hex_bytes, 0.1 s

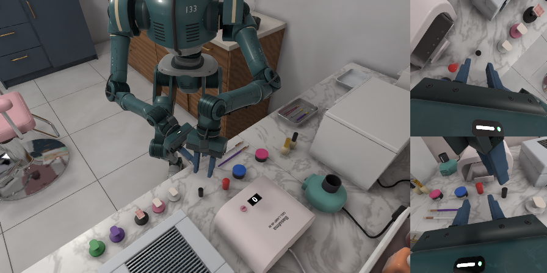R -23 642 547, 72 35 -60, -64 0 -77, 41. L -12 618 472, -12 94 -31, -92 0 38, 36. Camera 714, -1 71 71, 100 1 0

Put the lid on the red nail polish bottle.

800800800800800800A197FB7FF839800800800AD3
